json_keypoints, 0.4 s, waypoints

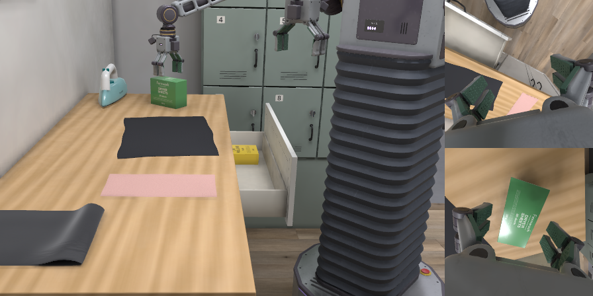R 358 -798 1016, 0 1 -100, -99 -12 0, 100. L 503 -71 1191, 0 0 -100, 0 100 0, 112. Camera 1660 709 1379, -70 -64 -33, -68 73 2
{"right": {"points": [357.9, -799.2, 1135.9, 417.8, -791.2, 1016.1, 298.6, -805.0, 1015.7]}, "left": {"points": [502.9, -71.1, 1310.5, 502.7, -4.9, 1190.6, 502.8, -136.9, 1190.4]}}

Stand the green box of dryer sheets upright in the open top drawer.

{"right": {"points": [357.2, -801.3, 1079.8, 417.3, -793.7, 960.1, 298.1, -807.5, 959.5]}, "left": {"points": [502.9, -71.2, 1310.5, 502.8, -5.1, 1190.5, 502.9, -137.1, 1190.4]}}
